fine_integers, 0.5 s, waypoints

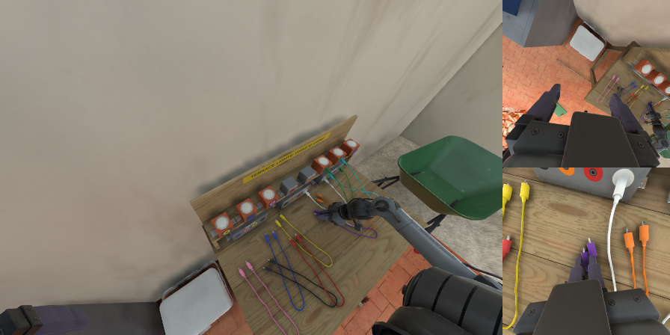R 279 -523 20, 43 18 -88, 41 -91 2, 13. L 321 209 524, 0 0 -100, 38 -92 1, 94. Base. Camera 221 -44 827, 50 -36 -79, -58 -81 0
27939,-52274,1955,-28979,-6316,-7278,1252,32139,20920,52364,30769,6110,64,9400,0,0,0

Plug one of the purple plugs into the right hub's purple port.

27939,-52274,4455,-28932,-6229,-7144,0,32108,21065,52393,30780,6114,63,9400,3,49,12
